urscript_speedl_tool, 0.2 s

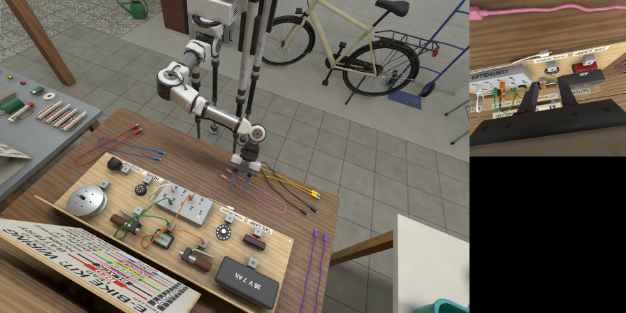R 75 746 359, -25 70 -66, 94 1 -35, 38. Base. Camera 1658, 7 83 56, 100 -9 0

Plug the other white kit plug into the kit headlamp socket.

speedl(in_tool([0.104, 0.000, 0.103, 0.00, 0.00, 0.00]), a=5)
rq_move(167)
set_base([0.000, 0.000, 0.00])
